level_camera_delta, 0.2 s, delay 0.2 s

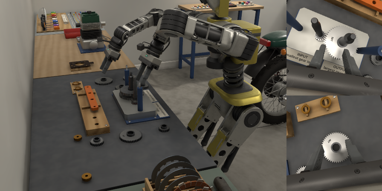R -218 576 1574, -48 86 -14, -27 1 96, 51. L -20 530 1310, -45 87 -21, -43 0 90, 41. Base. Camera 648, -1 42 91, 100 1 0

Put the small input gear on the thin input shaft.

R500500500 L547512413500452500505
